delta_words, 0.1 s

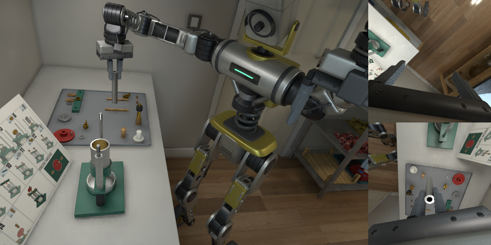R -180 419 821, 0 100 1, -85 1 -53, 18. L 261 204 303, 0 100 0, 68 0 -73, 110. Base. Camera 739, 10 57 81, 99 -17 0

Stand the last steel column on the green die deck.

R left 2 up 30 near 56 ccw 8 close 8 L right 0 tipaway 0 B500500500
